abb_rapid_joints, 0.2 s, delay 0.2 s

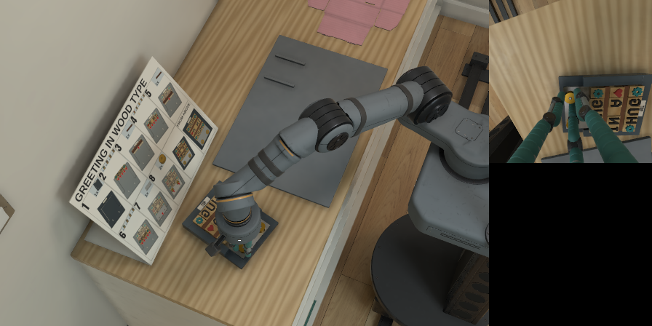R joints 15 -70 60 57 -21 74 98, 491 362 36, 0 0 -100, 90 45 0, 22. Torso joints 716. Base. Camera 142 884 1644, 24 -40 -88, -91 -41 -6
MoveAbsJ [14.6,-69.7,60.0,57.3,-20.6,74.0,98.0], vmax, fine, tool0;
g_MoveTo 22.5;
Set_torso [716.2];
Set_base [0.0,0.0,0.0];

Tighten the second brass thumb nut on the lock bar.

MoveAbsJ [14.6,-69.8,60.0,57.4,-20.6,74.0,98.6], vmax, fine, tool0;
g_MoveTo 32.7;
